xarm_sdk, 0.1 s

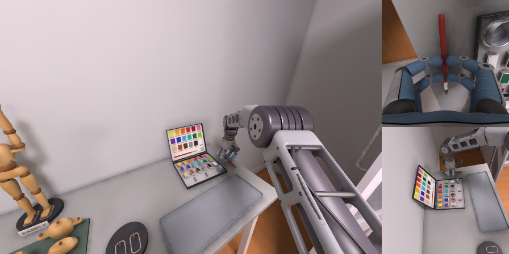R 1022 211 16, 1 0 -100, -64 77 0, 5, tips 18 -12 130, 18 9 131, -18 10 131, -18 -11 131. Base. Head 18 24. Camera 337 219 522, 87 29 -40, 31 -95 0
arm.set_servo_cartesian([1021.8, 211.2, 16.1, -179.8, 0.2, -140.4])
arm.set_gripper_position(31)
arm.move_thumb(18.4, -11.7, 130.3)
arm.move_index(18.4, 8.9, 130.6)
arm.move_middle(-18.4, 9.7, 130.7)
arm.move_ring(-18.4, -10.9, 130.9)
base.move(0.0, 0.0, 0.0)
head.move(18.2, 23.7)

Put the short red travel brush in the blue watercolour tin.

arm.set_servo_cartesian([1018.9, 213.4, 33.1, -179.8, 0.2, -141.4])
arm.set_gripper_position(0)
arm.move_thumb(18.4, -7.7, 128.2)
arm.move_index(18.4, 0.9, 126.3)
arm.move_middle(-18.4, 1.1, 126.0)
arm.move_ring(-18.4, -1.7, 125.6)
